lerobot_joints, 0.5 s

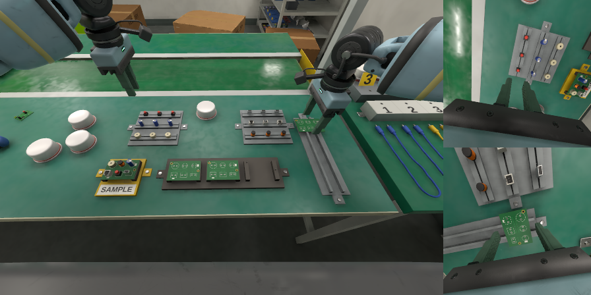R joints 134 43 -103 85 -83 83 -50, 597 -281 35, -1 0 -100, 100 1 -1, 74. L joints 129 33 -81 68 88 -101 -54, 648 258 114, 0 0 -100, -100 -1 0, 23. Torso joints 262. Base. Head 0 54. Camera 230 0 402, 58 0 -81, 0 -100 0
{"right_j1.pos": 133.7, "right_j2.pos": 43.4, "right_j3.pos": -102.8, "right_j4.pos": 85.4, "right_j5.pos": -83.3, "right_j6.pos": 83.5, "right_j7.pos": -49.7, "right_grip.pos": 67, "left_j1.pos": 128.7, "left_j2.pos": 32.7, "left_j3.pos": -81.2, "left_j4.pos": 67.8, "left_j5.pos": 88.2, "left_j6.pos": -100.6, "left_j7.pos": -54.2, "left_grip.pos": 21, "t1.pos": 261.7, "forward.pos": 0.0, "left.pos": 0.0, "turn_left.pos": 0.0, "pan.pos": 0.0, "tilt.pos": 54.3}

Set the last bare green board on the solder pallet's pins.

{"right_j1.pos": 132.5, "right_j2.pos": 43.4, "right_j3.pos": -103.0, "right_j4.pos": 85.5, "right_j5.pos": -84.1, "right_j6.pos": 82.3, "right_j7.pos": -49.5, "right_grip.pos": 67, "left_j1.pos": 128.7, "left_j2.pos": 32.7, "left_j3.pos": -81.2, "left_j4.pos": 67.8, "left_j5.pos": 88.2, "left_j6.pos": -100.5, "left_j7.pos": -54.2, "left_grip.pos": 21, "t1.pos": 261.7, "forward.pos": 0.0, "left.pos": 0.0, "turn_left.pos": 0.0, "pan.pos": 0.0, "tilt.pos": 54.3}
